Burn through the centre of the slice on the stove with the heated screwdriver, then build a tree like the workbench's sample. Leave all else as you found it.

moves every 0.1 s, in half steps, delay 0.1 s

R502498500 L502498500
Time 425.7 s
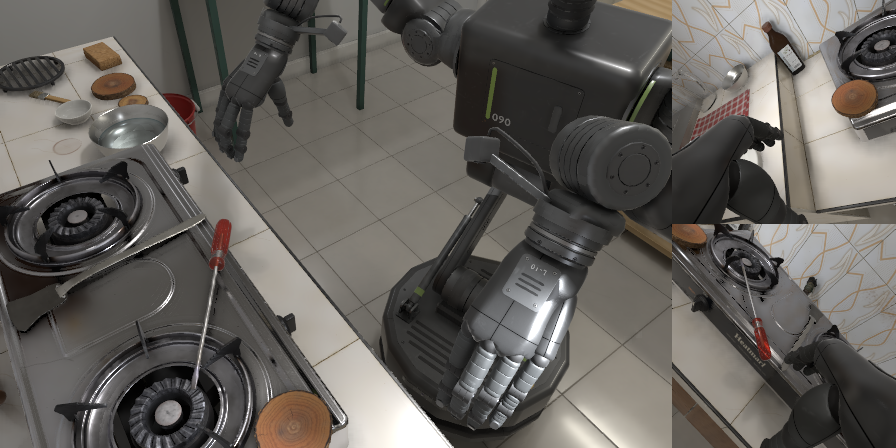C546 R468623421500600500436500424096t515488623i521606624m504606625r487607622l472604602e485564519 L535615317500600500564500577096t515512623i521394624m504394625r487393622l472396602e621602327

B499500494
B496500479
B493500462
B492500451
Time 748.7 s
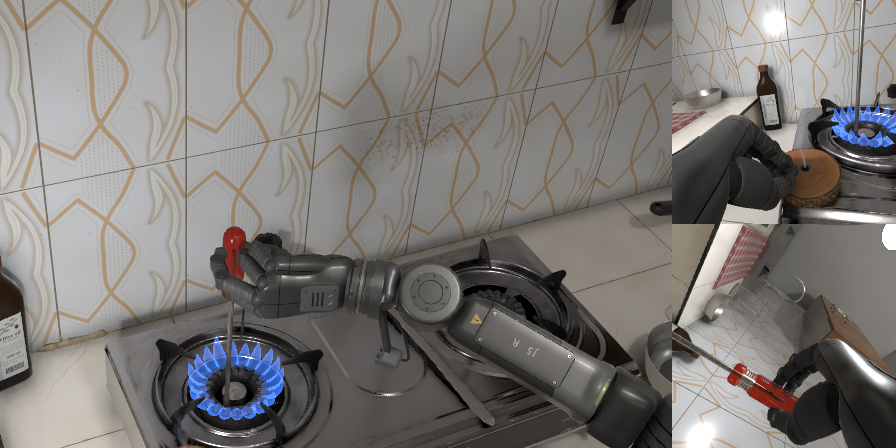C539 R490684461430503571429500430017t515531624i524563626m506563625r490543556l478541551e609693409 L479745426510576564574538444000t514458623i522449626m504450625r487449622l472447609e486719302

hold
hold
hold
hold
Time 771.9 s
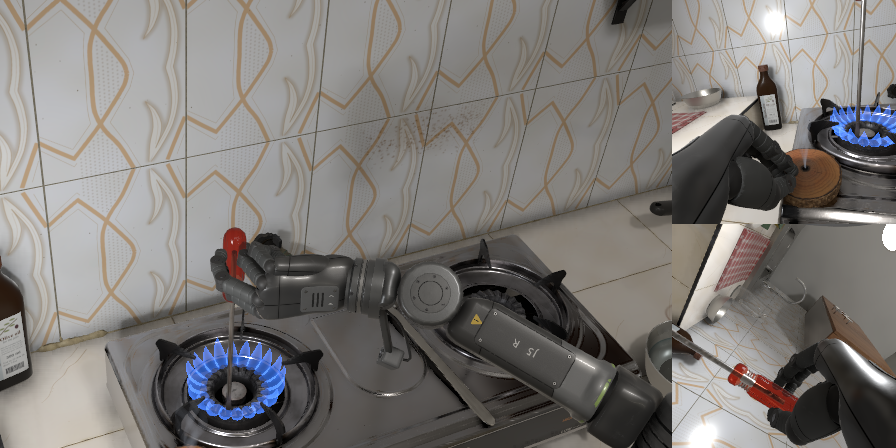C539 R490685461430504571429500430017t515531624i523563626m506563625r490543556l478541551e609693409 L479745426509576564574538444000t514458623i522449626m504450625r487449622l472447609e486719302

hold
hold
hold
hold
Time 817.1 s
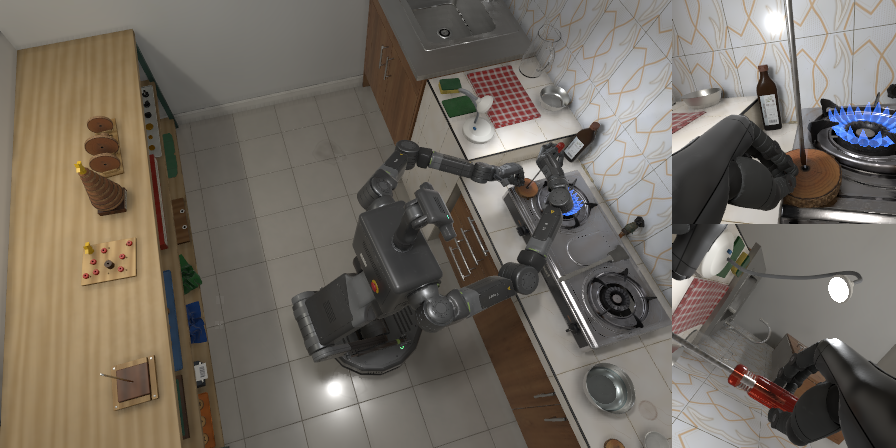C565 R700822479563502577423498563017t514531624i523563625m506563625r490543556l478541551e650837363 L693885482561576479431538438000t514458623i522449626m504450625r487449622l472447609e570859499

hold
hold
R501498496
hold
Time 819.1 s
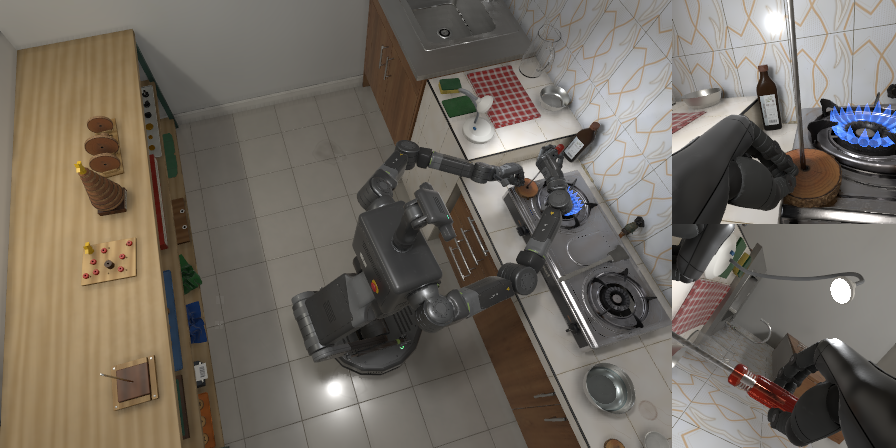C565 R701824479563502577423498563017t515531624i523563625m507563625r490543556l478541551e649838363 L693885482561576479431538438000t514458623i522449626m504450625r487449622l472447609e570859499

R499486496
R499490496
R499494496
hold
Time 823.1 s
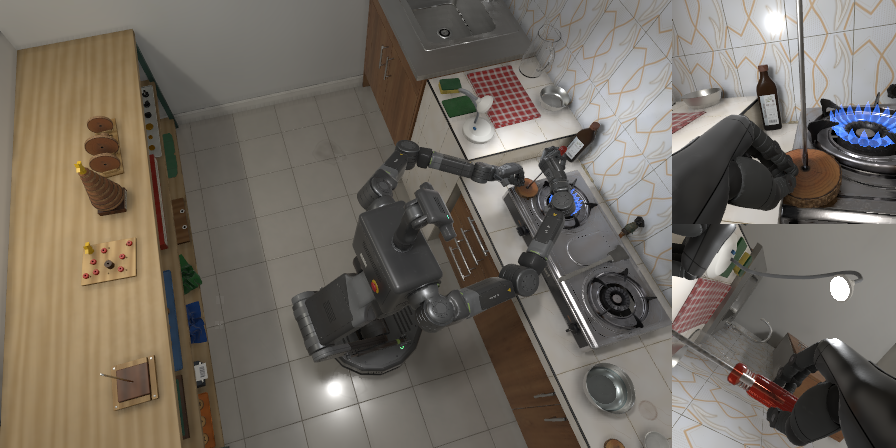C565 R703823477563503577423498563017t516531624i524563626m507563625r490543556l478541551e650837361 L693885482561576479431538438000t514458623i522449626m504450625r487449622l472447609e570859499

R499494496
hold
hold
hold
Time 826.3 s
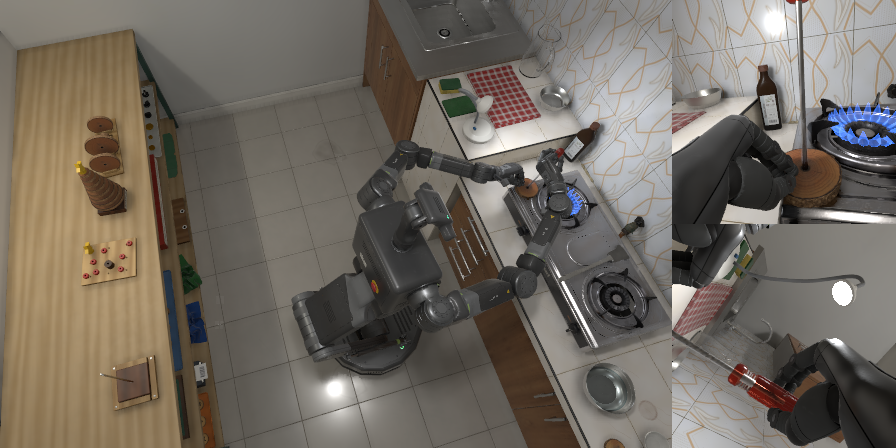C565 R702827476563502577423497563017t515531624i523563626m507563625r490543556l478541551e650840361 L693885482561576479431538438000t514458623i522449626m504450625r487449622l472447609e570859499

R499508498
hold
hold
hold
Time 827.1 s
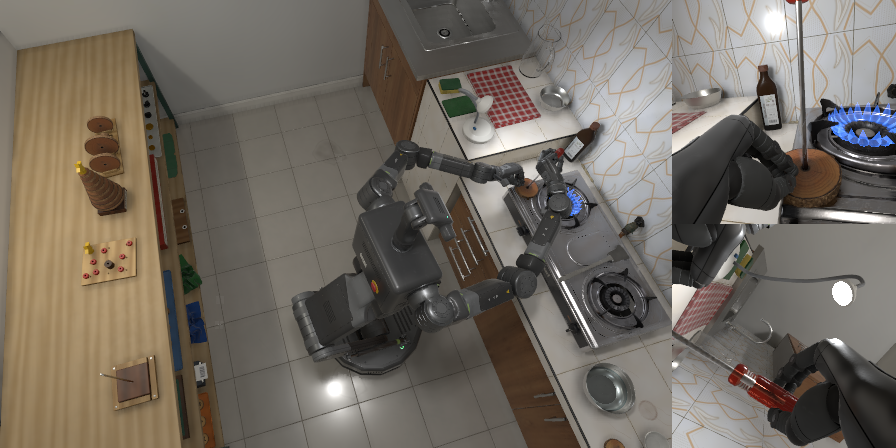C565 R702827476563502577423497563017t515531624i523563626m507563625r490543556l478541551e650840361 L692885482561576479431538438000t514458623i522449626m504450625r487449622l472447609e570859499

hold
hold
hold
hold
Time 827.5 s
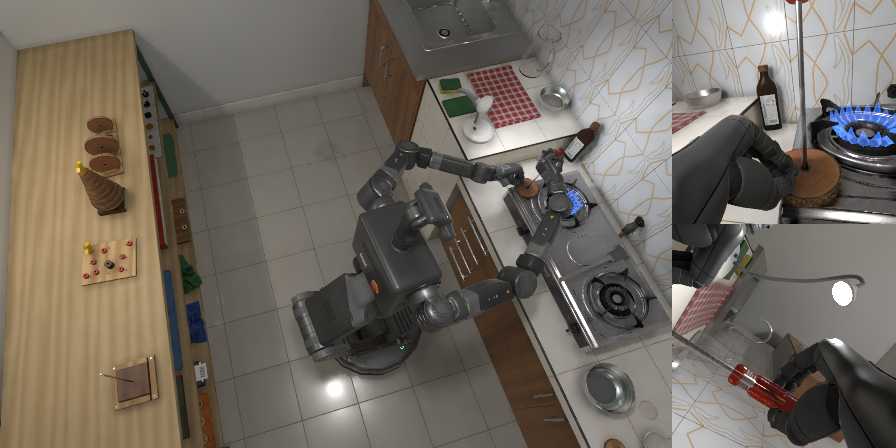C565 R702827476563502577423497563017t515531624i523563626m507563625r490543556l478541551e650840361 L692885482561576479431538438000t514458623i522449626m504450625r487449622l472447609e570859499

hold
hold
hold
hold
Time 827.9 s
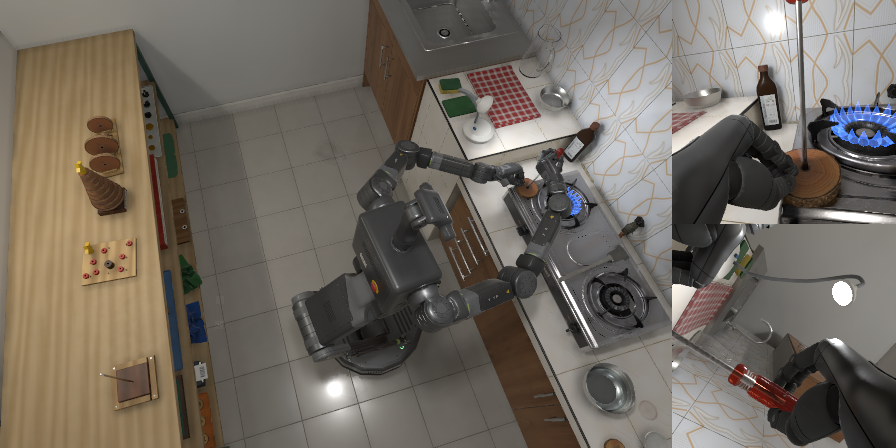C565 R702827476563502577423497563017t515531624i523563626m507563625r490543556l478541551e650840361 L692885482561576479431538438000t514458623i522449626m504450625r487449622l472447609e570859499

hold
hold
hold
hold
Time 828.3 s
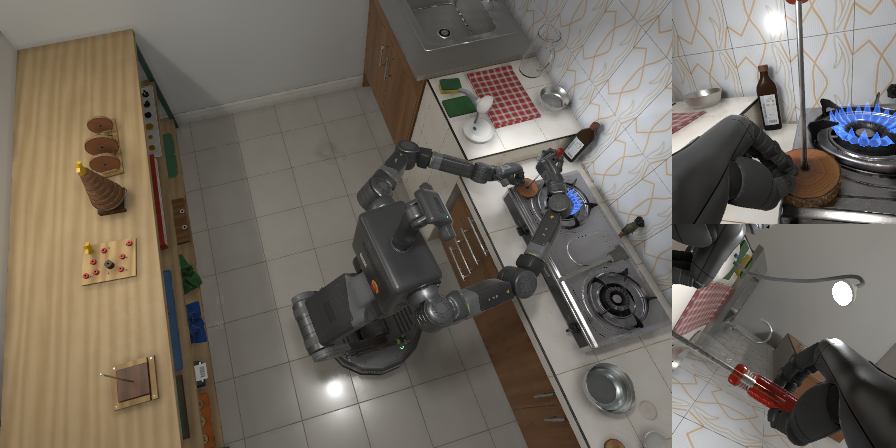C565 R701827477563502577423497563017t515531624i523563626m507563625r490543556l478541551e650840361 L692885482561576479431538438000t514458623i522449626m504450625r487449622l472447609e570859499

hold
hold
hold
hold
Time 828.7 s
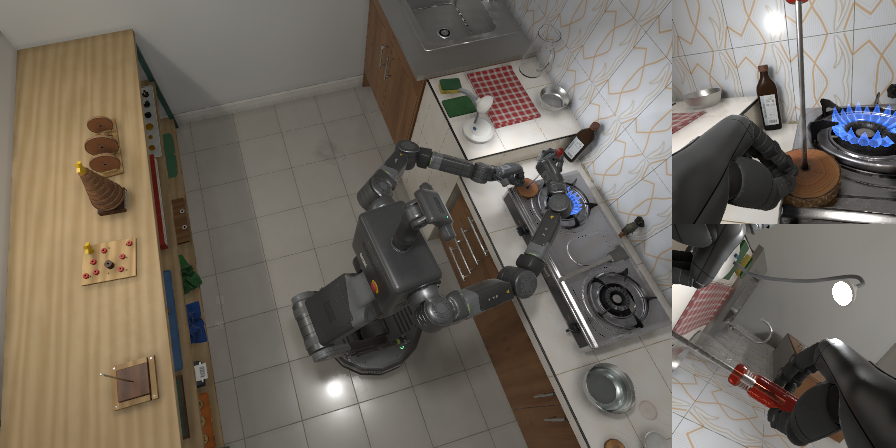C565 R701827477563502577423497563017t515531624i523563626m507563625r490543556l478541551e650840361 L692885482561576479431538438000t514458623i522449626m504450625r487449622l472447609e570859499

hold
hold
hold
hold
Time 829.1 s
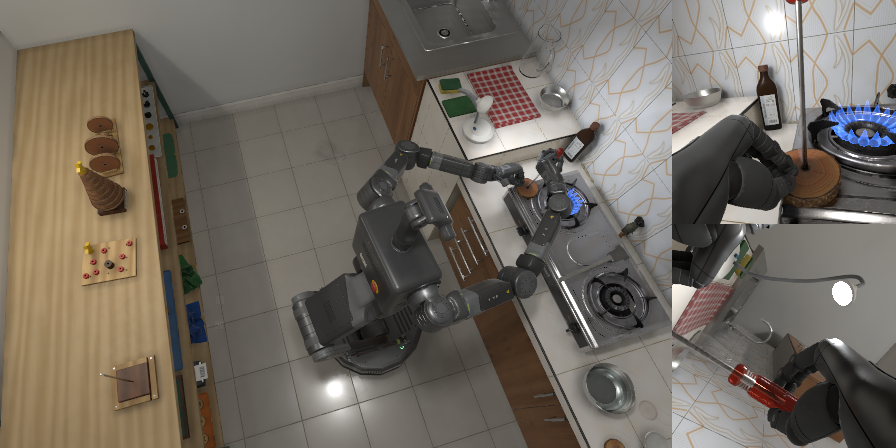C565 R701827477563502577423497563017t515531624i523563626m507563625r490543556l478541551e650840361 L692885482561576479431538438000t514458623i522449626m504450625r487449622l472447609e570859499

hold
hold
hold
hold
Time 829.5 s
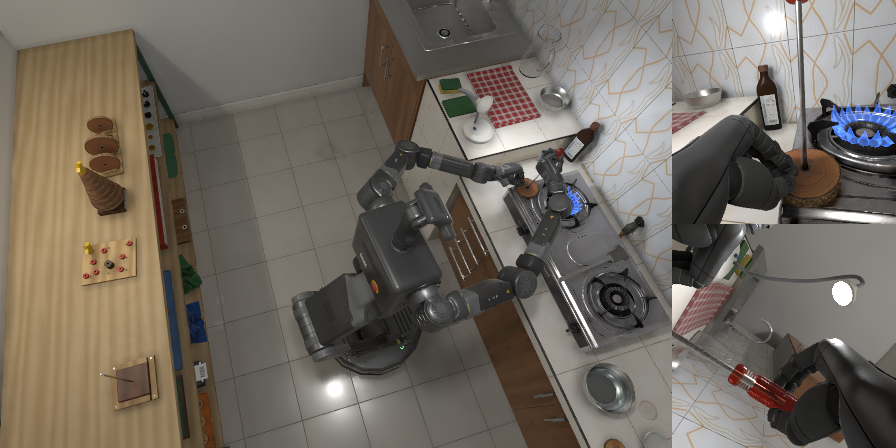C565 R701827477563502577423497563017t515531624i523563626m507563625r490543556l478541551e650840361 L692885482561576479431538438000t514458623i522449626m504450625r487449622l472447609e570859499

hold
Rt504525491i499489496m498487495
hold
hold
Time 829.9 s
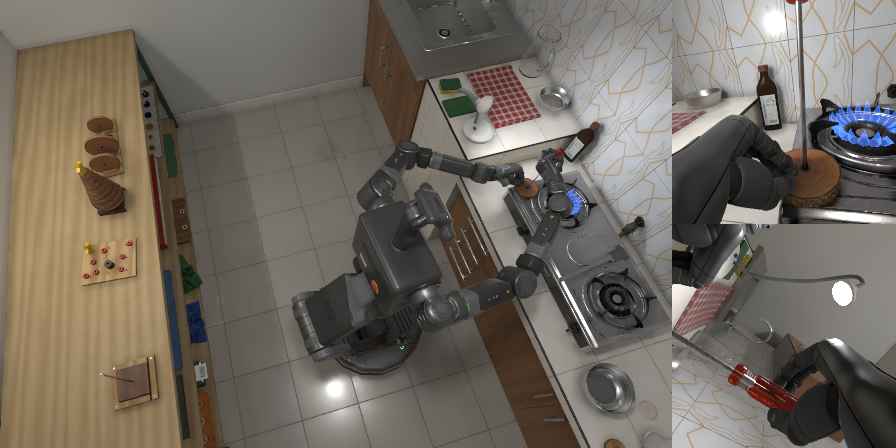C565 R701827477563502577423497563017t515530624i523563625m505563625r490543556l478541551e650840361 L692885482561576479431538438000t514458623i522449626m504450625r487449622l472447609e570859499

Rm500488495
hold
hold
hold
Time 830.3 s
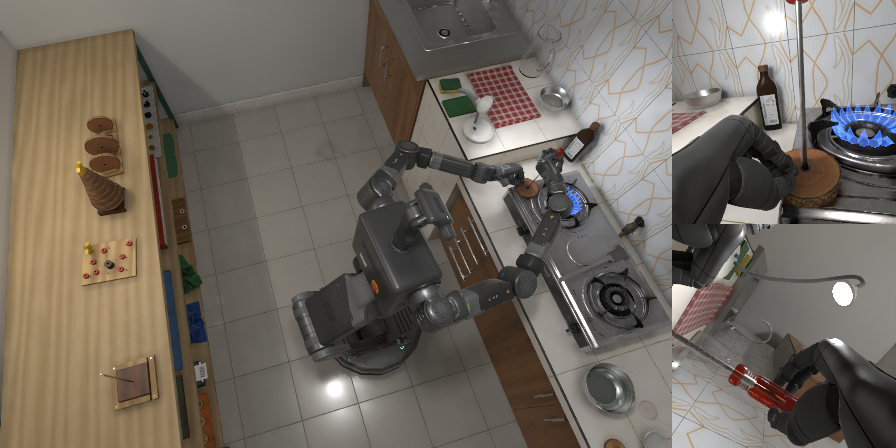C565 R702827477563502577423497563017t515530624i524563625m505563625r490543556l478541551e650840361 L692885482561576479431538438000t514458623i522449626m504450625r487449622l472447609e570859499

hold
hold
hold
hold
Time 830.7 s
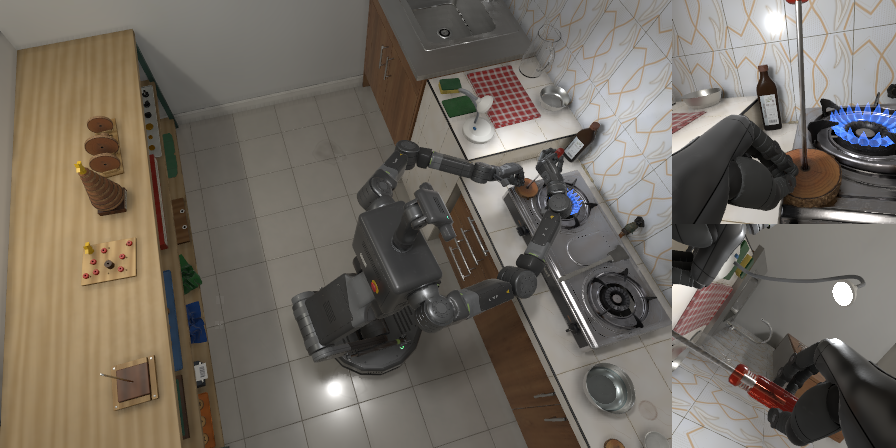C565 R702827477563502577423497563017t515530624i524563625m505563625r490543556l478541551e650840361 L692885482561576479431538438000t514458623i522449626m504450625r487449622l472447609e570859499

hold
hold
hold
hold
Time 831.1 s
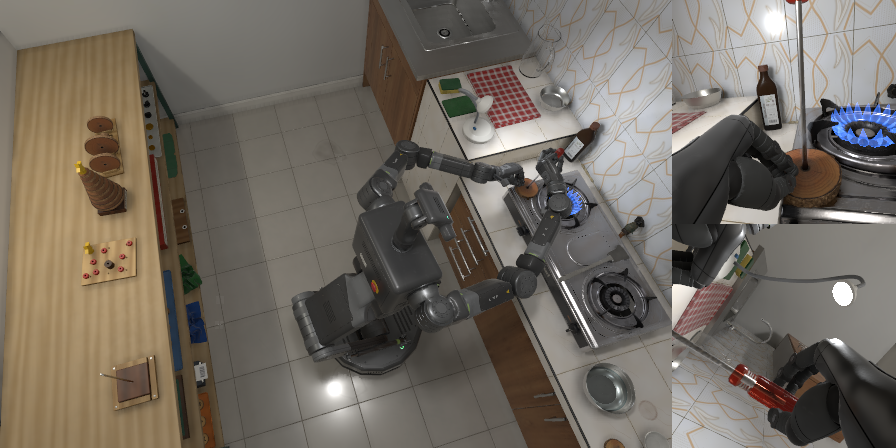C565 R702827477563502577423497563017t515530624i524563625m505563625r490543556l478541551e650840361 L692885482561576479431538438000t514458623i522449626m504450625r487449622l472447609e570859499

hold
hold
hold
hold
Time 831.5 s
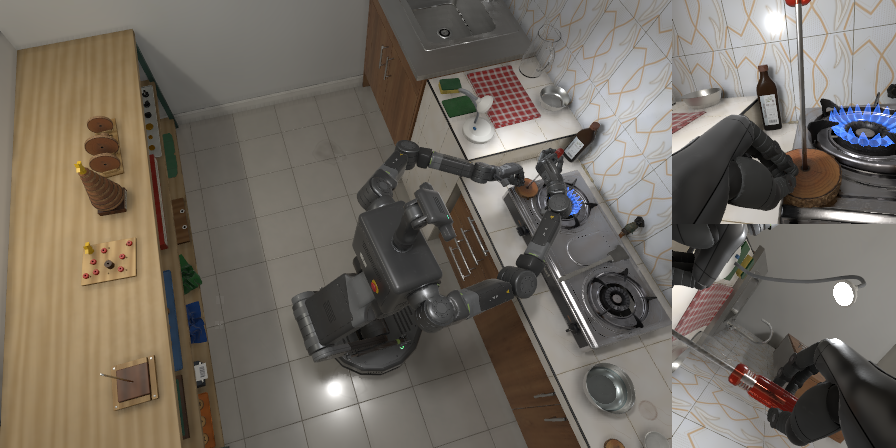C565 R702827477563502577423497563017t515530624i524563625m505563625r490543556l478541551e650841361 L693885482561576479431538438000t514458623i522449626m504450625r487449622l472447609e570859499

hold
R499496496
R499490496
R499482498
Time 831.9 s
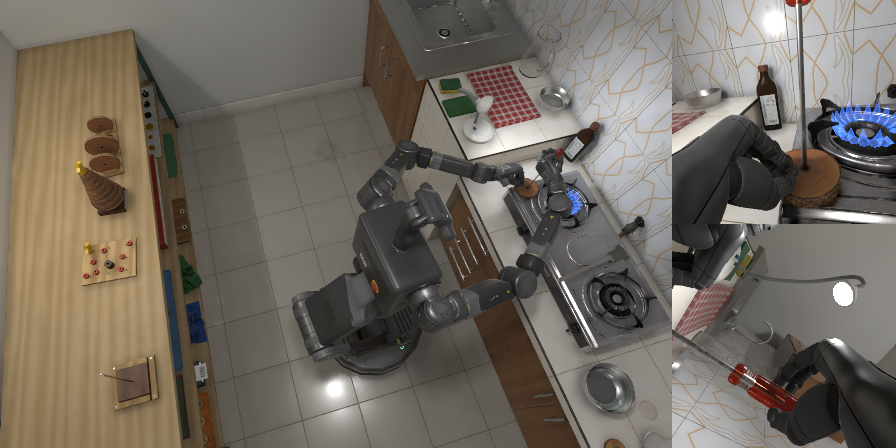C565 R702827476563503577423498563017t516530624i524563625m505563625r490543556l478541551e650840361 L693885482561576479431538438000t514458623i522449626m504450625r487449622l472447609e570859499

R499474498
R499476496
R499476496 L497504497
R499460496t502525491 L487494494t501502500i500498500m499497500r500496500l500496500
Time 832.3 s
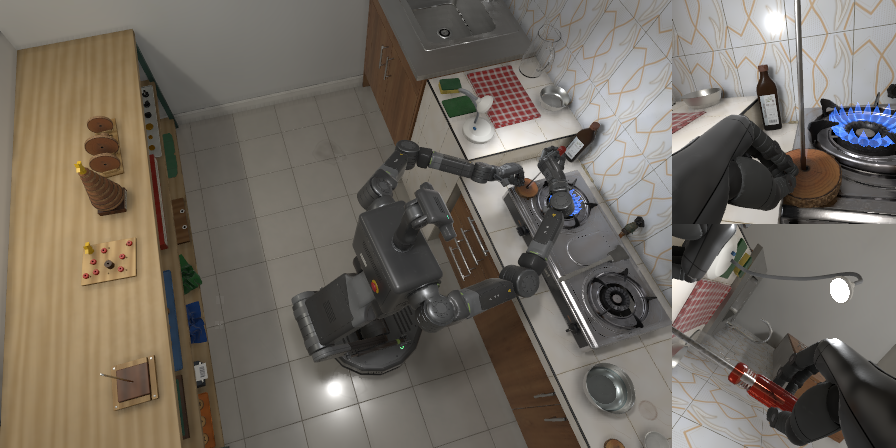C565 R702823476563503577423498563017t516531624i524563625m505563625r490543556l478541551e651837361 L693885482561576479431537438000t514458623i522449626m504450625r487449622l472447609e570859499

R499442496 L479484486502500499500t500509501i501490501m500493500r500489500l500490500e486492509
R503430489503504503500 L470478472507500496500t501514501i500489499m500488500r500484501l500487500e484500508
R510430480506506506500 L465478459514500491500t501513501i499485501m500488500r500489500e482514502
R524446465510512511500 L464492440521498487500i499491499m500490500r500493500l500492500e482534491
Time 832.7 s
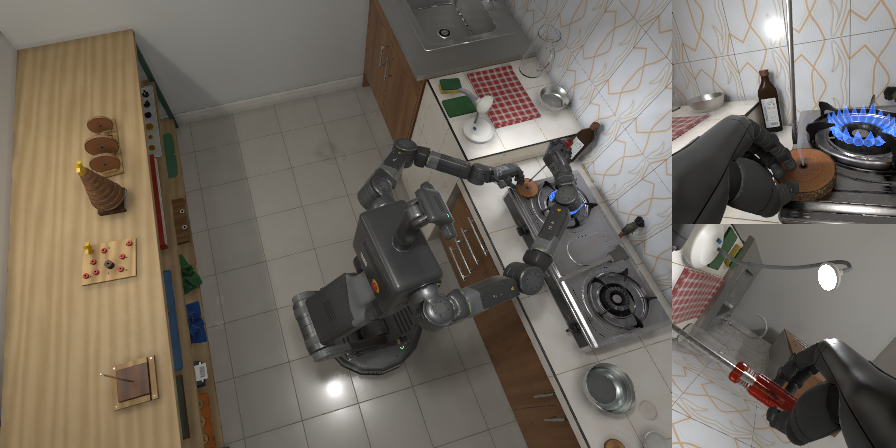C565 R703810475565503576424495565017t516531624i524563625m505563625r490543556l478541551e652830360 L687882478563576483433542440017t515470624i522438626m504439625r487435622l472434609e566860500

R536462455515516514500 L464500430525498481500m500494500r500497499
R545486445518520517500t500524491i499488496 L466510421529500478500t500501500
R551500437521522520500 L466514416530500477500
R550508433522524522500 L466516416530498477500e497554459
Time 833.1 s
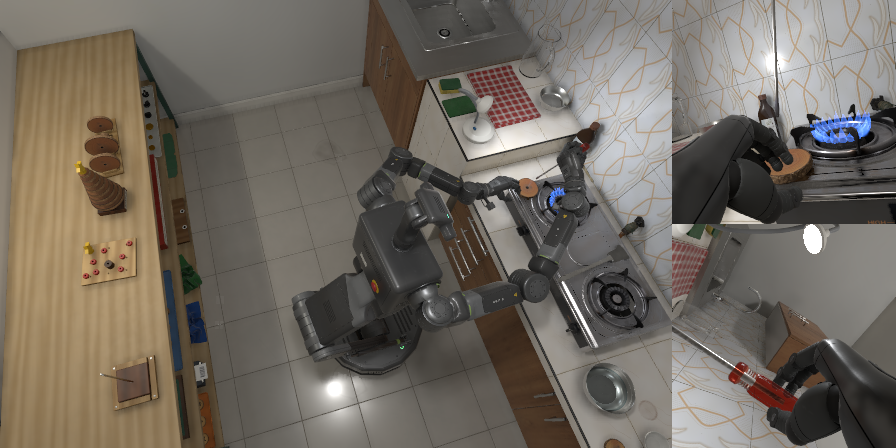C565 R711806466573503568434480572017t516531624i524563625m505563625r490543556l478541551e654830354 L681883465572569496440560448025t515474625i521433625m504433625r487432621l472430609e564867497

R546510434522524522500 L469518418530498477500e501550458
R541514434522524522500 L474524422532500477500e501548453
R540518434522524522500 L483534428532500477500e506548448
R535518434522524522500 L493542435532498475500e514542445
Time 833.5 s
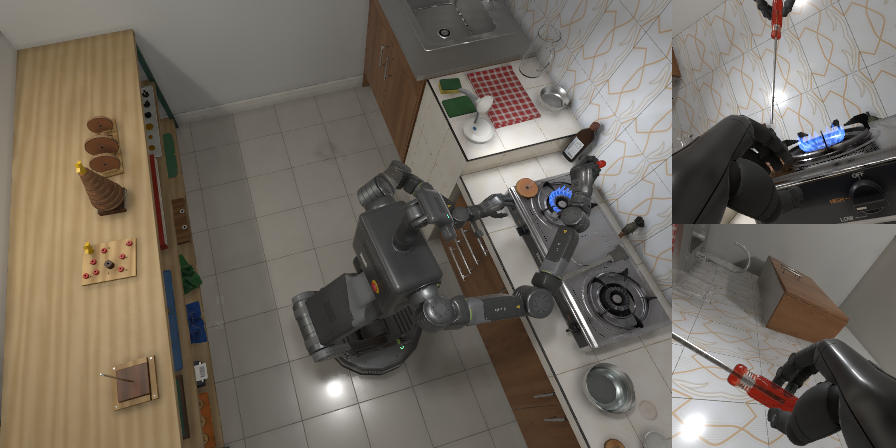C565 R722809452583506555452458577017t515531624i525563625m505563626r490543556l478541551e656834342 L675888449583555511452580464026t515474624i521433625m504433625r487432621l472430609e563879488

R531522435522524522500 L504550442530498477500
R529526434522524522500 L510554446530500477500
R526530437522524522500e501484458 L512554452529500478500
R522532438522526522500 L510548461525500481500
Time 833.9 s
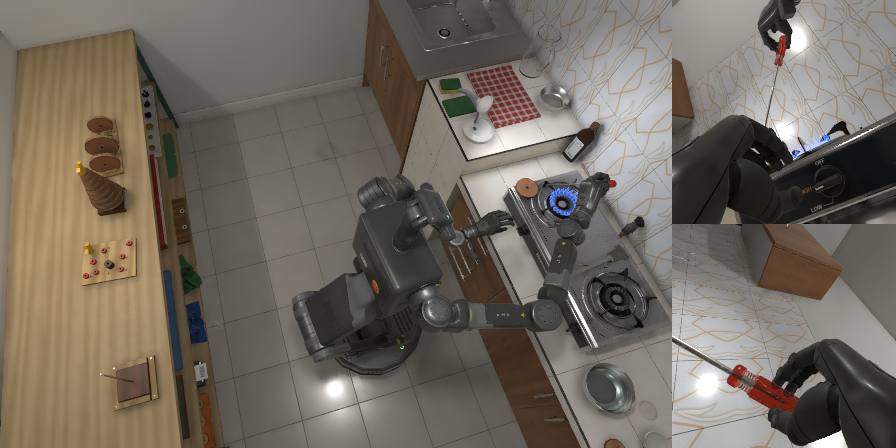C565 R729815437590512541474440575017t514531624i525563625m505563626r490543556l478541551e657828330 L677898437590537522467593482026t515474624i521433625m504433625r487432621l472430609e567887476

R516534440522526522500 L509536470518500486500
R512536441520526523500 L503518484510500492500
R509538444520524523500 L500504494
R504538448522524522500t504524491m500487494
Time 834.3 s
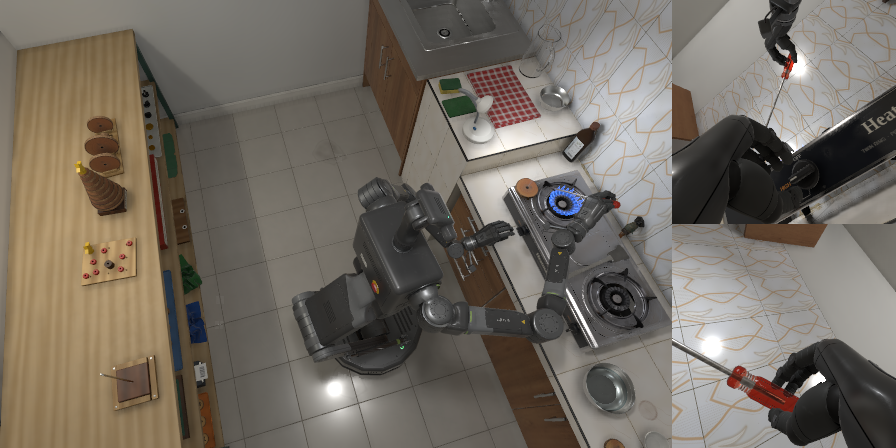C565 R733823424594522527498426567017t514531624i525562625m505563626r490543556l478541551e657829322 L679904432593526526475597493026t515474624i521433625m504433625r487432621l472430609e571890467

R500540449522524522500e496522480
R496540451522524522500e495520485
R493540454522524522500e494524489
R490542457522524522500e496526493
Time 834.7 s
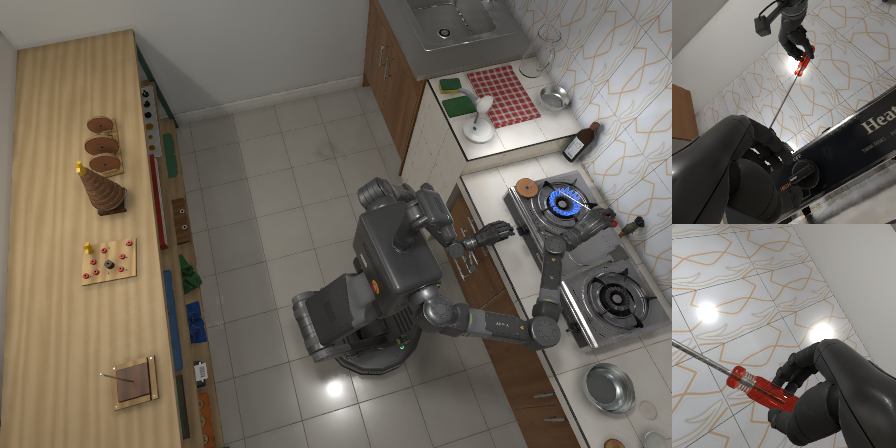C565 R733833412593535515522418552017t514530624i525562625m505563625r490543556l478541551e656834318 L679904432593526526475597493026t515474624i521433625m504433625r487432621l472430609e571890467

R486542463520524523500e497526497
R482540466520524521500e496526499
R479542467522526522500e495526504
R477542470522526522500e496524506
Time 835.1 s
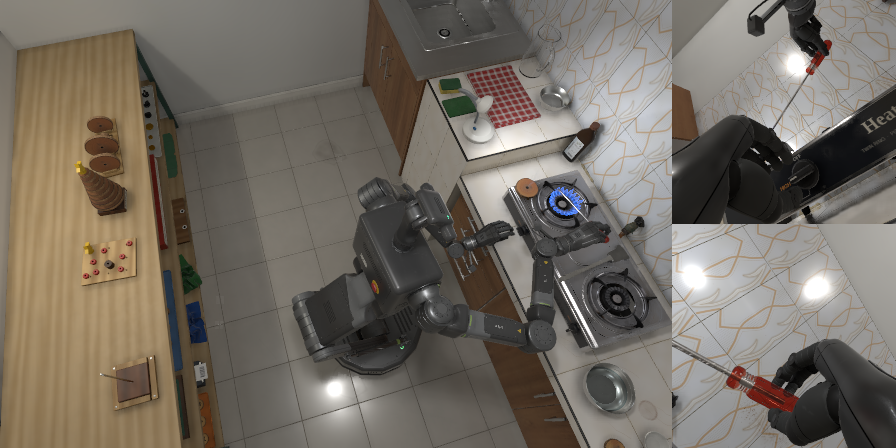C565 R730844403587549505546417531017t514530624i525562625m505563625r490543556l478541551e655840316 L679904432593526526475596493026t515474624i521433625m504433625r487432621l472430609e571889467

R475540475522524522500
R472538480522524522500
R469536483522524522500
R467534488520524523500
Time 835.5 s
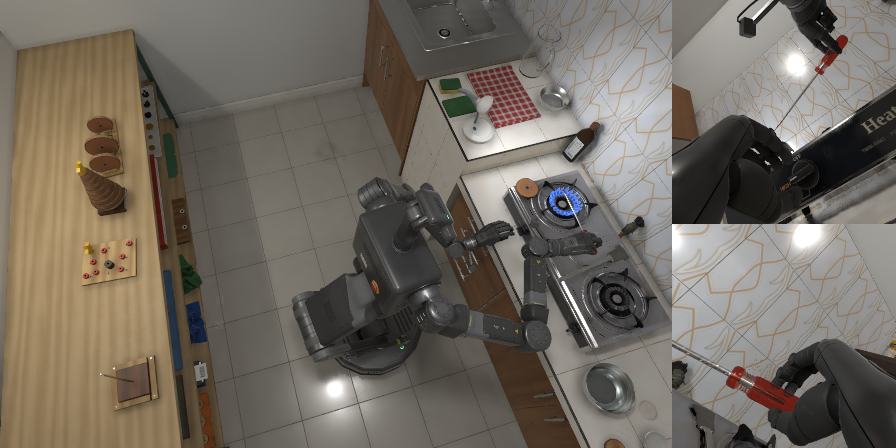C565 R725853398579561500561421511017t514530624i525562625m505563625r490543556l478541551e654845317 L679904432593526526475596493026t515474624i521433625m504433625r487432621l472430609e571889467

R465534490520524523500
R462532494522524522500
R461530496522526522500e497518528
R461528502522524522500
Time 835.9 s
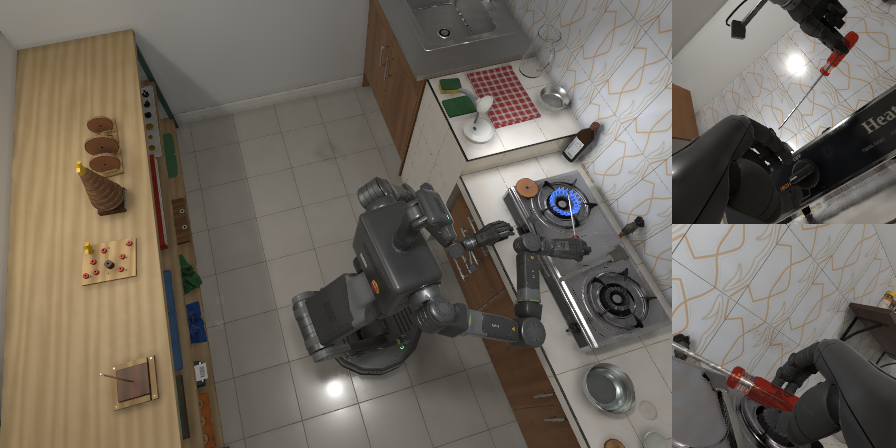C565 R717861396567574498573433487017t515530624i525562625m505563625r490543556l478541551e653850322 L679904432593526526475596493026t515474624i521433625m504433625r487432621l472430609e571889467

R463526504520522521500t505525491i497488496
R468534504514520518500
R474540504509516516500
R484546503504510511500 L498498501
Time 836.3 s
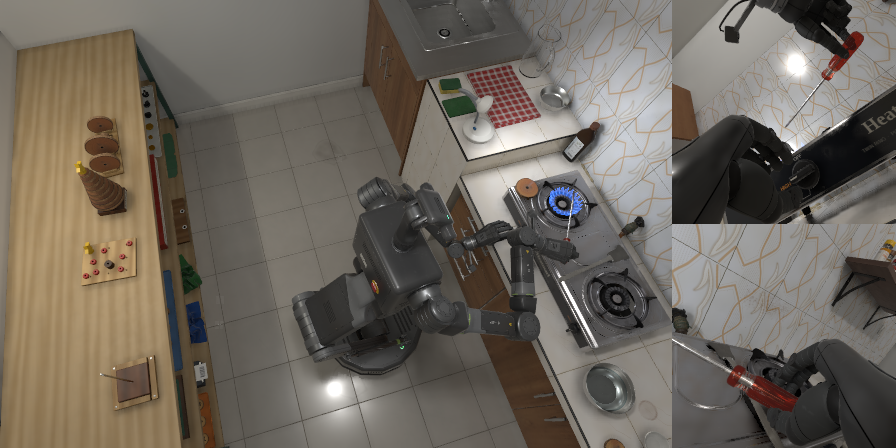C565 R710868397556583498578447468017t516530624i524563625m505563625r490543556l478541551e652854328 L679904432593526526475596493026t515474624i521433625m504433625r487432621l472430609e571889467

R490550503498506507500
R494548502497502503500e494514506
R496540501496500501500
R499520498
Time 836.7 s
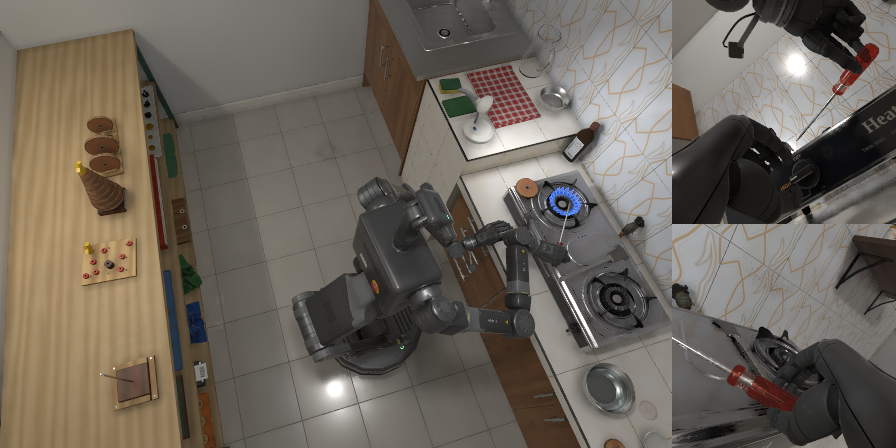C565 R708879397551586495580450465017t516530624i524563625m505562625r490543556l478541551e650859331 L679904432593526526475596493026t515474624i521433625m504433625r487432621l472430609e571889467

R498506501
hold
Rt502525491
hold
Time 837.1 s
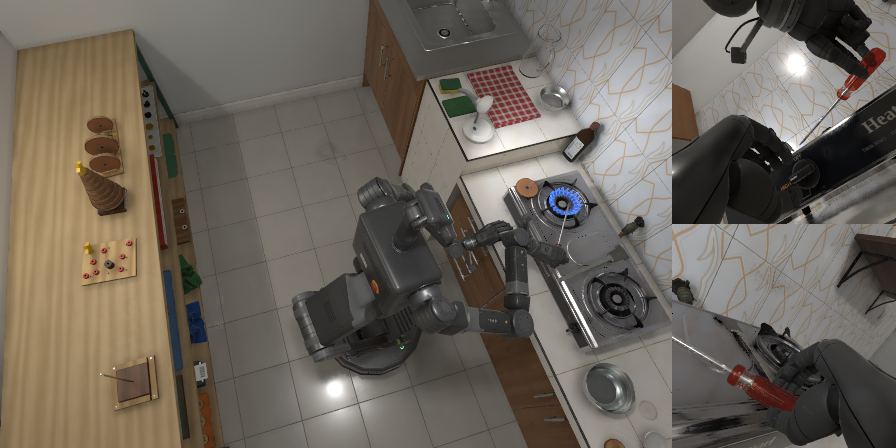C565 R708881397551586494580450466017t516530624i524563625m505562625r490543556l478541551e649860331 L679904432593526526475596493026t515474624i521433625m504433625r487432621l472430609e571889467

hold
R498496501 L498498501
R496496501
hold
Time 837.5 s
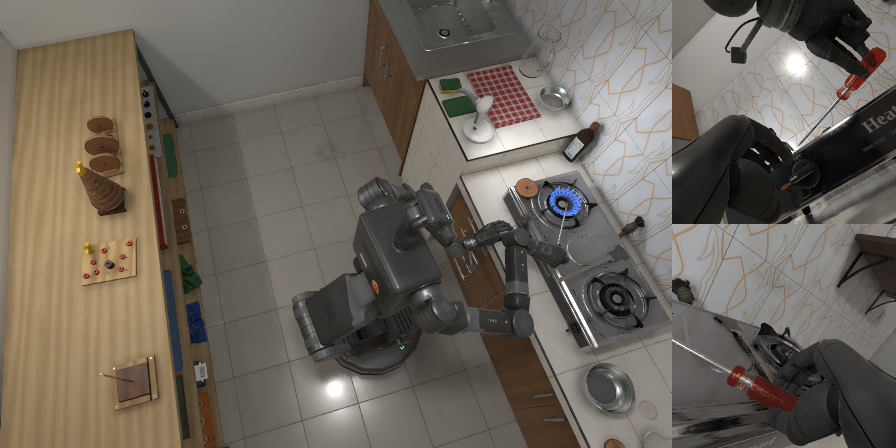C565 R708881397551586494580450466017t515530624i524563625m505562625r490543556l478541551e649860331 L679904432593526526475596493026t515474624i521433625m504433625r487432621l472430609e571889467

hold
R498496501m501489496
L498498501
L503498503
